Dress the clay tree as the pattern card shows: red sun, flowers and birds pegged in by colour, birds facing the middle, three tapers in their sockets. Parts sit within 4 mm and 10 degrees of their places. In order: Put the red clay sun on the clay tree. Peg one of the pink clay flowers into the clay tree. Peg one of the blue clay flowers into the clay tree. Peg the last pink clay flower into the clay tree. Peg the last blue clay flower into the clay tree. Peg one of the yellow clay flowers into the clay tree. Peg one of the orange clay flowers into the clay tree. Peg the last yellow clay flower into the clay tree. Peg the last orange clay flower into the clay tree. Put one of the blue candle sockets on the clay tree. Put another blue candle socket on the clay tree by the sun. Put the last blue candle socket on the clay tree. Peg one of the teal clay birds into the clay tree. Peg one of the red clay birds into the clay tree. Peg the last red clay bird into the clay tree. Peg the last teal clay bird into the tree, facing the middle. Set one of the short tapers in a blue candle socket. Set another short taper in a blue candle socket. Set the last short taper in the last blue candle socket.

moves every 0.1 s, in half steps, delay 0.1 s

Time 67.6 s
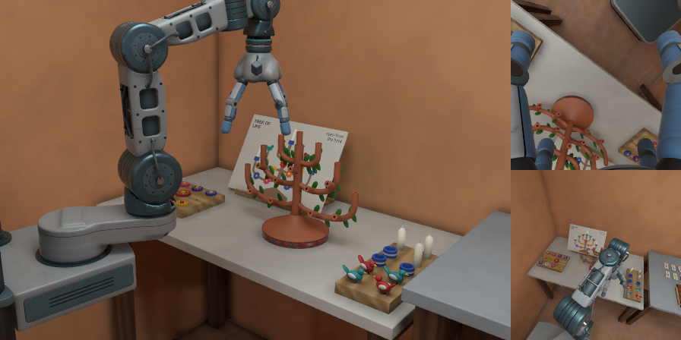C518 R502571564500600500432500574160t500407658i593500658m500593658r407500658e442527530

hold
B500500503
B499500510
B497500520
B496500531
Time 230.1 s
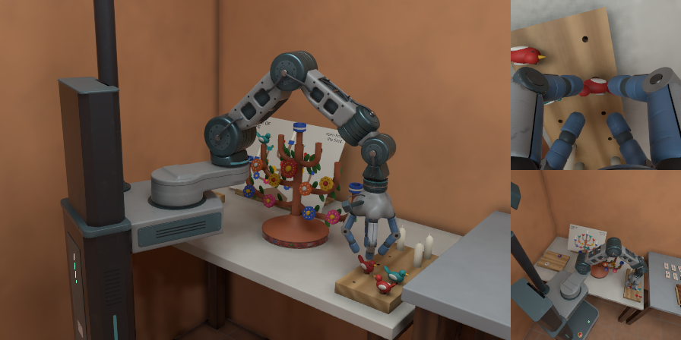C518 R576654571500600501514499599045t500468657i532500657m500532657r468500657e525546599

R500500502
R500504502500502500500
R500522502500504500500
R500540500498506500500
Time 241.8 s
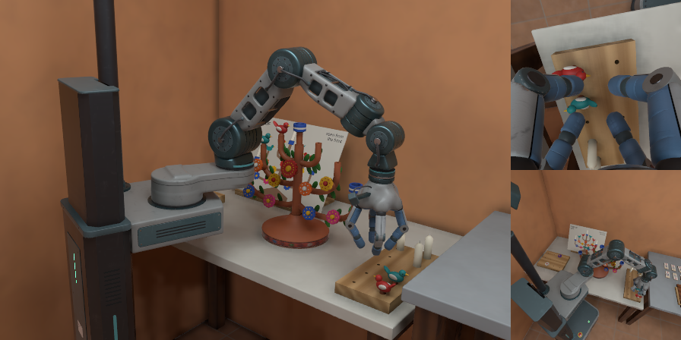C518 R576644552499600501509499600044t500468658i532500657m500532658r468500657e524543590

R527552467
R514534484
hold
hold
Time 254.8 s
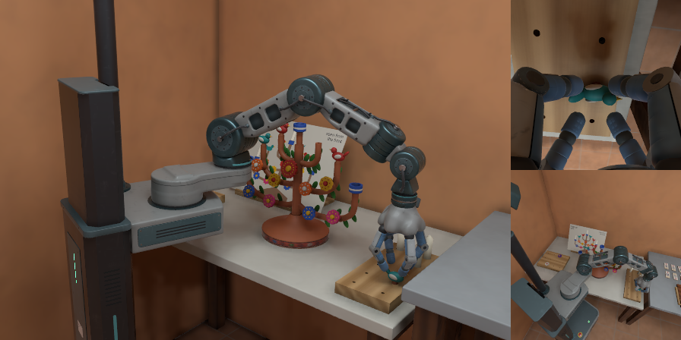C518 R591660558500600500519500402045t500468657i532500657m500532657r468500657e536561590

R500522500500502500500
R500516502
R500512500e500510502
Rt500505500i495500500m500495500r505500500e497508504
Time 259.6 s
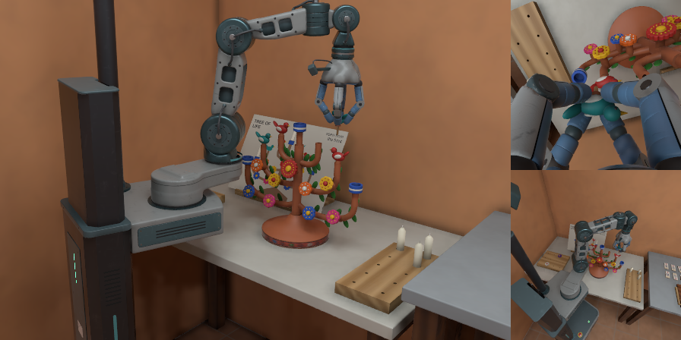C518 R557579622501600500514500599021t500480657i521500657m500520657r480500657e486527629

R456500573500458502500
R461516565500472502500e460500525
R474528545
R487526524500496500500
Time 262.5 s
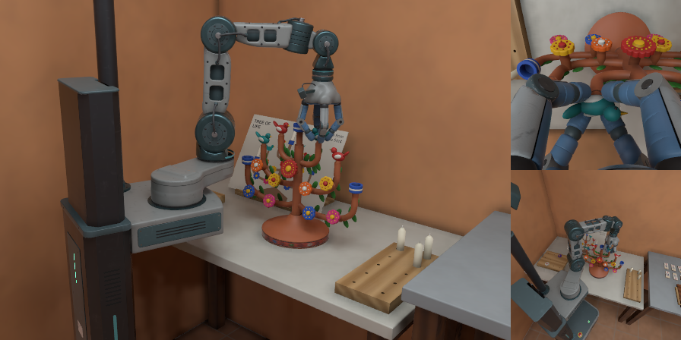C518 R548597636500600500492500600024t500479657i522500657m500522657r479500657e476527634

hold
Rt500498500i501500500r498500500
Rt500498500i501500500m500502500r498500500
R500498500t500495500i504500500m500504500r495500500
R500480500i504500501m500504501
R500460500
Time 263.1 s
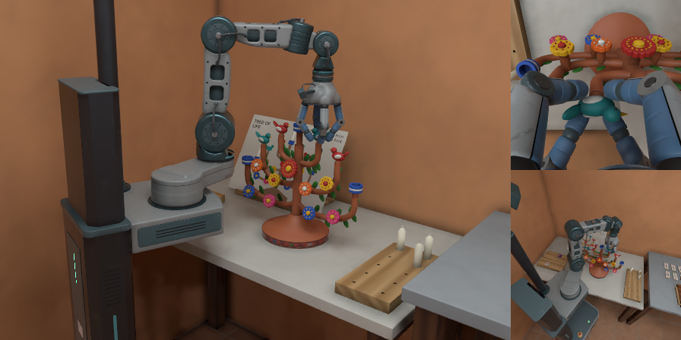C518 R548597636500600500492500600032t500474657i526500657m500525657r474500657e476527634

R500450500m500502500
R505450497i501500500
R518454486m500501500
R534462472t500500501
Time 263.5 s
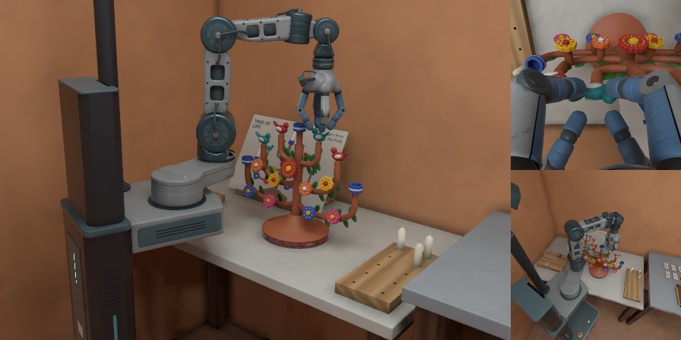C518 R549586636500600500492500600038t500471657i529500658m500529657r471500657e478527633

R555476455
R571492441
R578516434t500503498i494500498m500494498r505500498
R578536436t500502500i498500500m500497500r502500501
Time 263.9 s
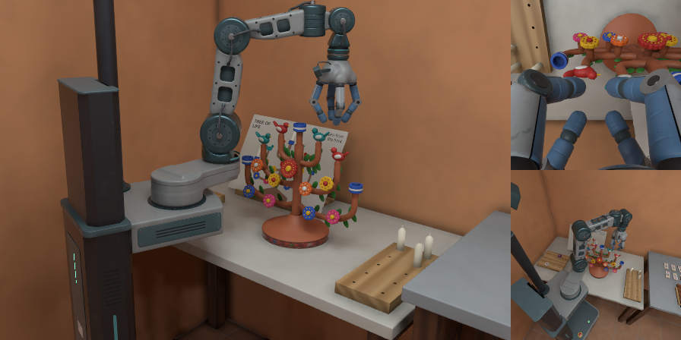C518 R559582627500600500492500600039t500471658i529500657m500529657r471500657e488528629

R571550439t500505498i494500498m500494498r505500498e568508461
R567558443t500508497i489500496m500490496r510500496
R564566444t500499500i501500500m500501500r499500500
R562570448t500497502i504500502m500504502r497500502
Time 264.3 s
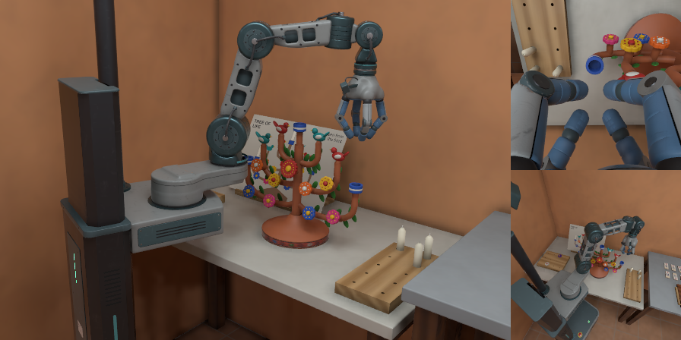C518 R576593612499600500492500600023t500478655i521500655m500521655r479500655e507531620

R560572450
R558574449
R555578453
R555580455
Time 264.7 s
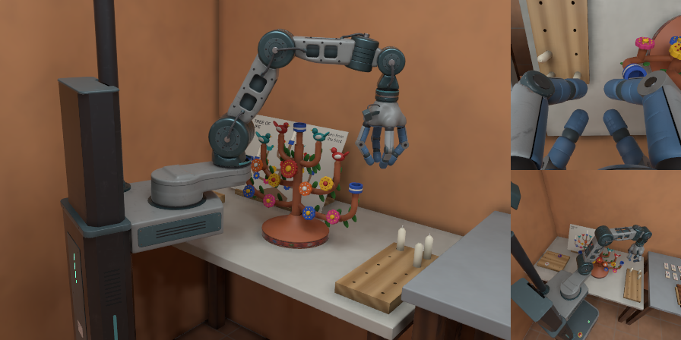C518 R587607602499600500492500600033t500474658i526500657m500526657r474500657e517535615

R555580453
R555580455
R554582457
R552582459
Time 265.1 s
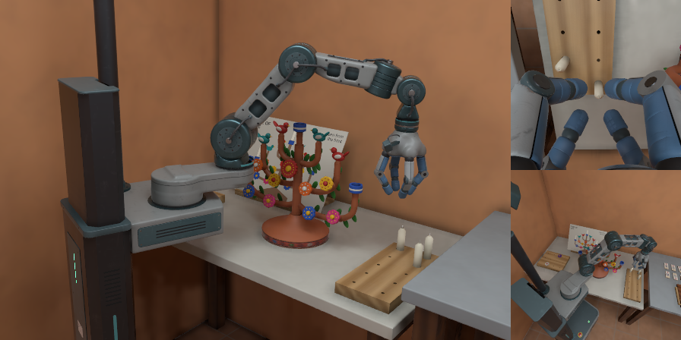C518 R601626591499600500492500600034t500474658i526500657m500526657r474500657e534546605

R548582460
R543578466
R529566478
R518550488
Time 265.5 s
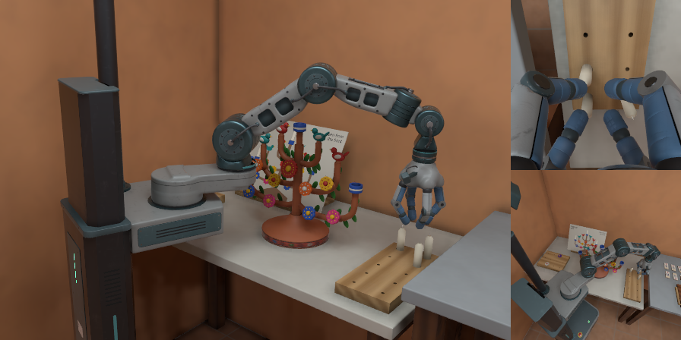C518 R610643583499600500492500600034t500474658i526500657m500526657r474500657e544558599

R506526497
hold
R500500500
hold
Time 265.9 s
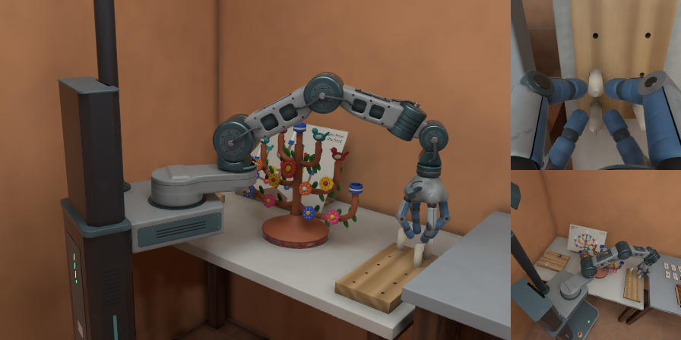C518 R612648582500600500492500600034t500474658i526500657m500526657r474500657e545559598

R500504500
R500520500
R500542500
R500556500
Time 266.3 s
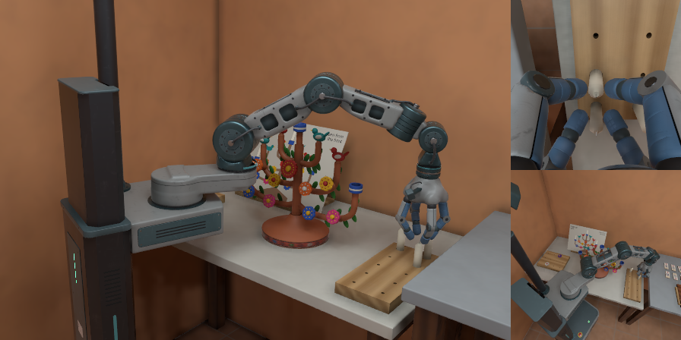C518 R612650582500600500492500600034t500474658i526500657m500526657r474500657e546560598

R500560500
R500552500
R500540500
R500526500e503518505
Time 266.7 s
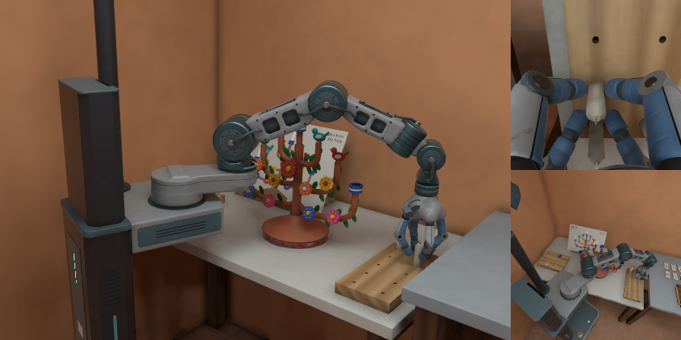C518 R612663582500600500492500600034t500474658i526500657m500526657r474500657e549566597

R498516500
R500508502
hold
hold
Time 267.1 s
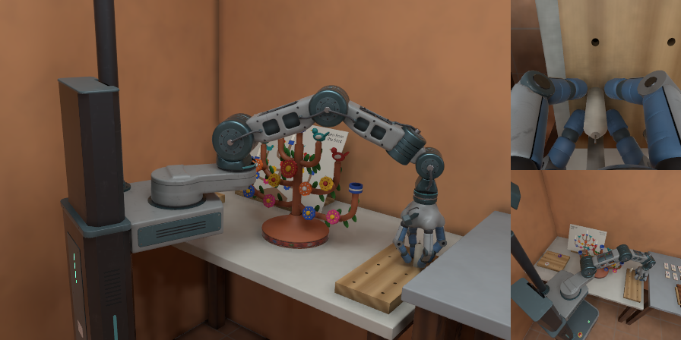C518 R612666582500600500492500600034t500474658i526500657m500526657r474500657e549568598

Rt500506500i495500500m500495500r505500500
hold
Rt500506500i495500500m500495500
Rt500506500i495500500m500495500r505500500
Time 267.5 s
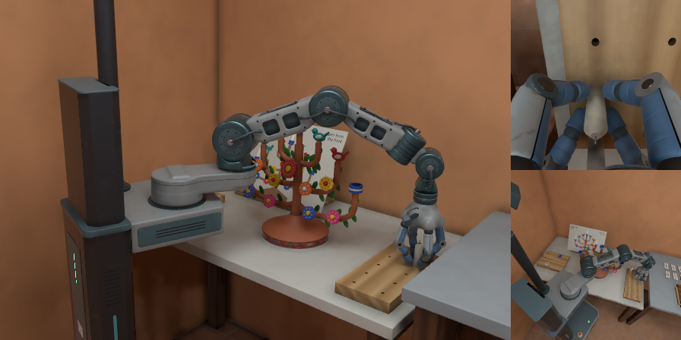C518 R612666582500600500492500600025t500479658i523500657m500523658r478500657e549568598

Rt500506500i495500500m500495500r505500500
Rt500506500i495500500m500495500r505500500
Rt500501500i495500500m500499500r505500500
Rt500504498i496500498m500495498r503500499
Rt500508495i489500494m500488494r510500495
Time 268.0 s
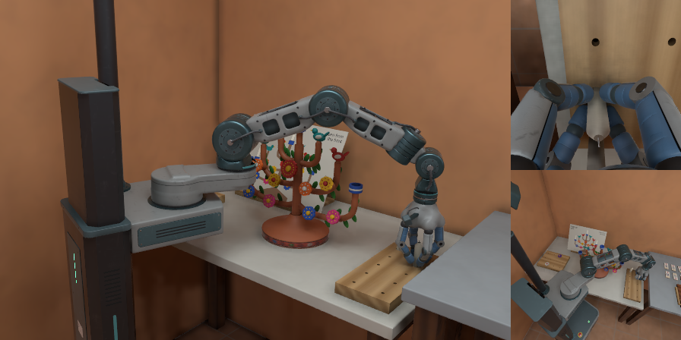C518 R612666582500600500492500600018t500483659i519500659m500520658r482500658e549568598

Rt500513493i483500490m500481490r516500490
R500498500t500513493i482500490m500480489r518500490
R500484500
R500470500r517500491
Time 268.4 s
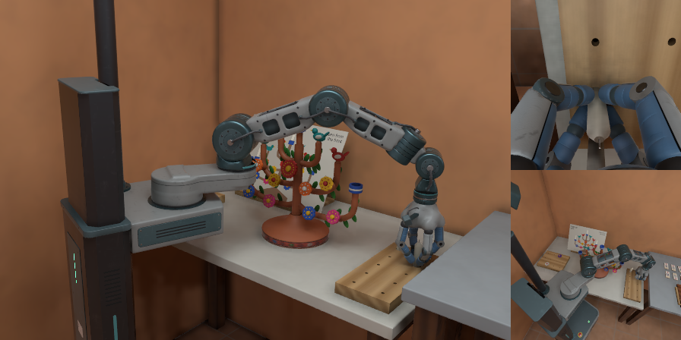C518 R612665582500600500492500600015t500484657i517500657m500518658r483500657e549567598

R500462500
R498460500
R492456501
R482450501
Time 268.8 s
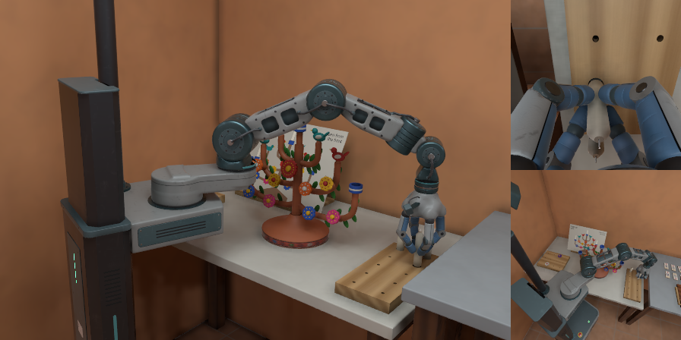C518 R611656582500600500492500600015t500484657i517500657m500518657r483500657e546562599

R465434505
R452420510
R442410514
R435410519500498502500
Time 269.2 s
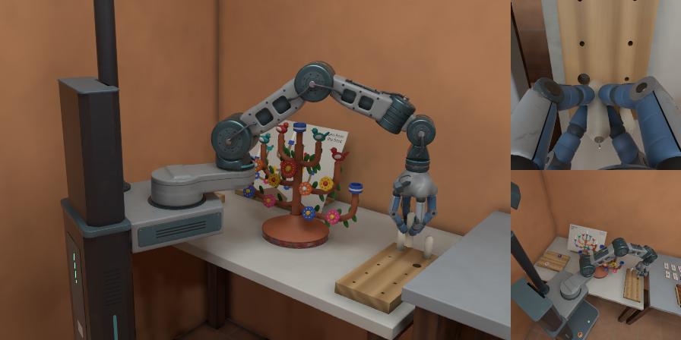C518 R602640584501600500492500600015t500484657i517500657m500518657r483500657e536549602

R430414523
R428416524
R425418528
R423422532
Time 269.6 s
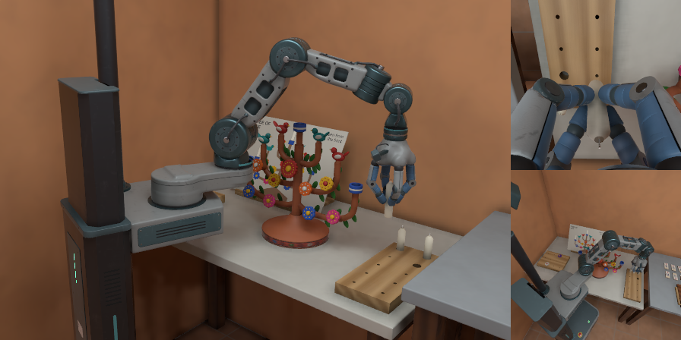C518 R589624589501600500492500600015t500484657i517500657m500518657r483500657e524539607

R422426538
R422430542
R419436545
R418440549
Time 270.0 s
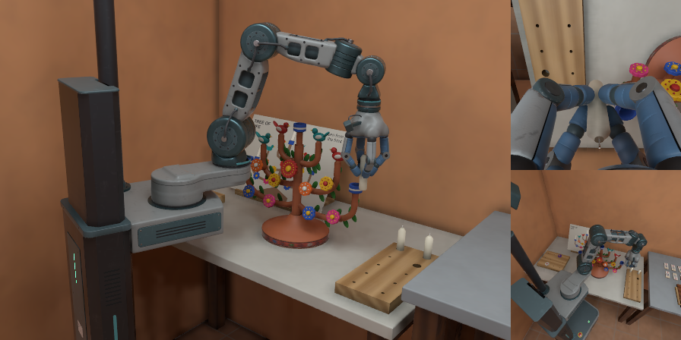C518 R570607598501600500492500600015t500484657i517500657m500518657r483500657e500529618

R418444553e417488545
R417448557
R418452563
R420454566
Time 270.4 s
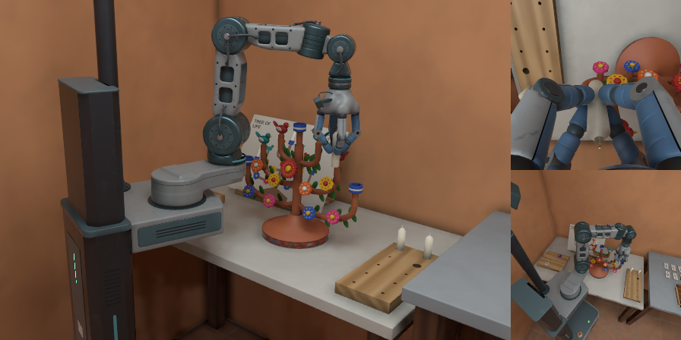C518 R554597609501600500492500600015t500484657i517500657m500518657r483500657e486527625

R420458570
R421460574
R425464576
R426466579
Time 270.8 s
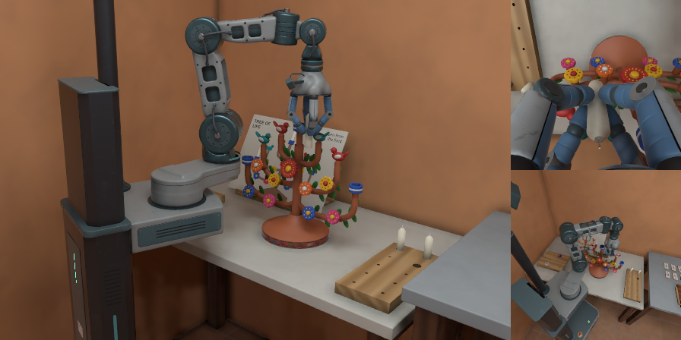C518 R535587626501600500492500600015t500484657i517500657m500518657r483500657e463528632

R426466581
R428468583
R432470583
R433472588
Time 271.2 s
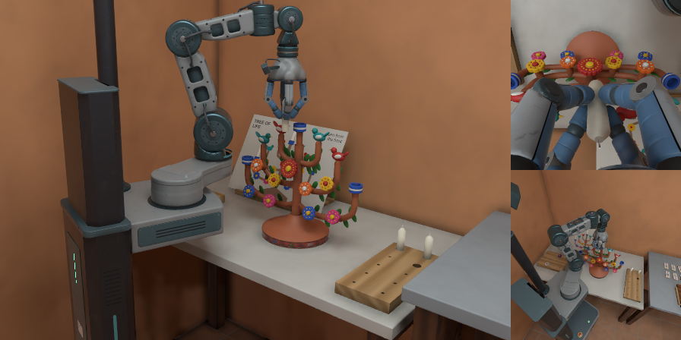C518 R520580644501600499492501600015t500484657i517500657m500518657r483500657e450530634

R435474592
R437480592
R439492592
R441506593
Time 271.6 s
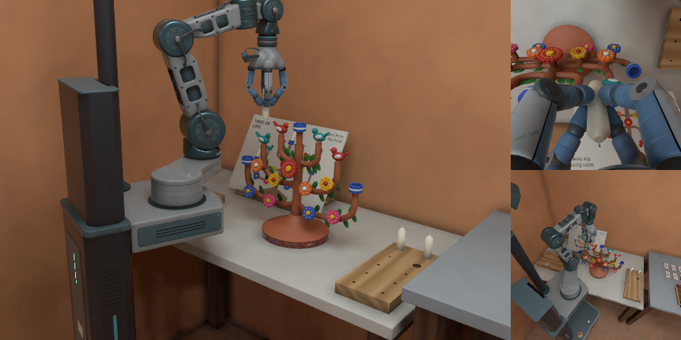C518 R508576660500600499492501600015t500484657i517500657m500518657r483500657e445530632

R448536584
R460568567
R476592545
R486602528
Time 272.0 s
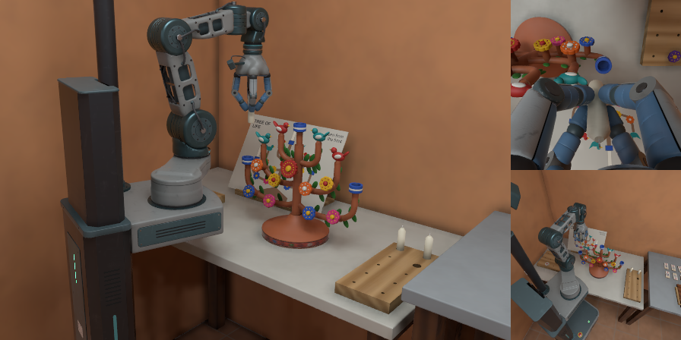C518 R498589677500600499492501600015t500484657i517500657m500518657r483500657e443529631

R490594515
R497576506
R500544502
hold
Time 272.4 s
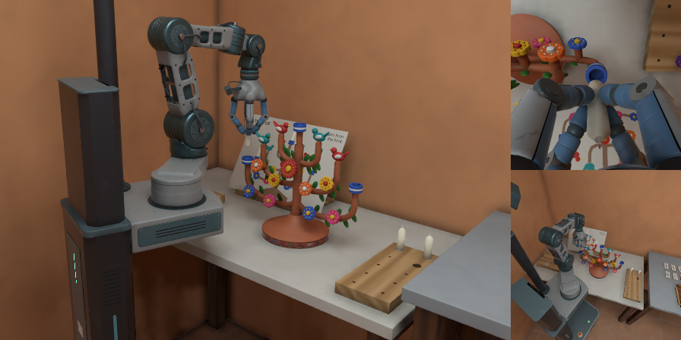C518 R497605679500600499492501600015t500484657i517500657m500518657r483500657e444528632

hold
hold
R500516500
R500532500
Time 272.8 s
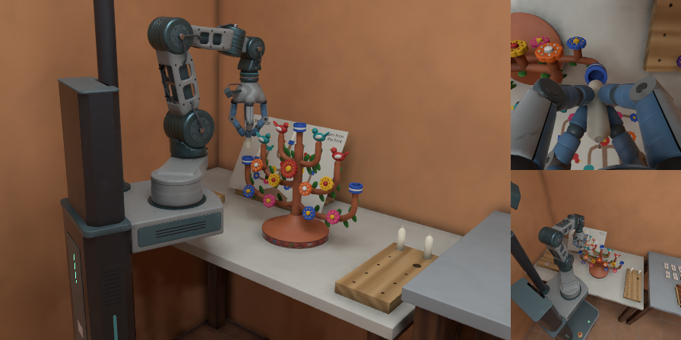C518 R497606679500600500492500600015t500484657i517500657m500518657r483500657e444528632

R500530500
R500522500t500511494i482501490
R500520500
R500520500
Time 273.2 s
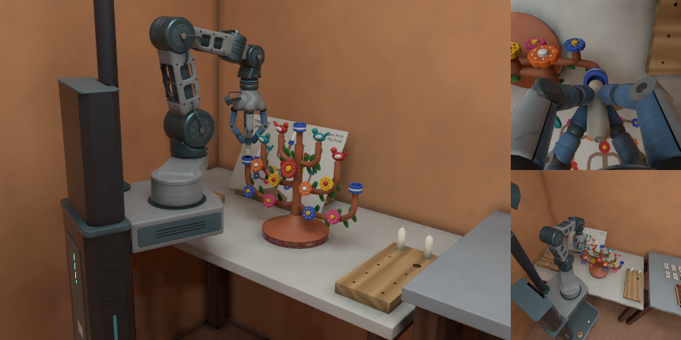C518 R497612679500600500491500600015t500484657i517500657m500518657r483500657e445528633

R500518500
R500518498
R500518498
R502514500
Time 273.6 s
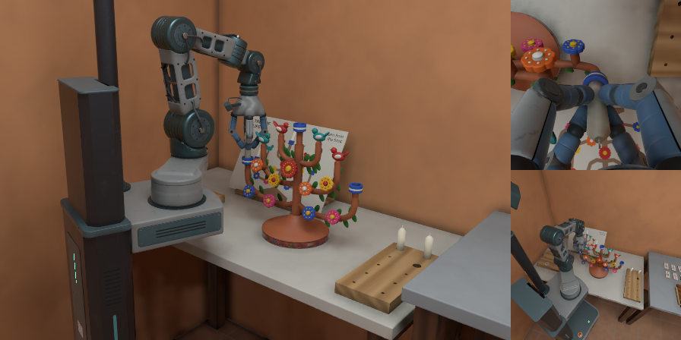C518 R497616679500600500492500600015t500484657i517500657m500518657r483500657e446528634

R500510500
R500506500
hold
hold
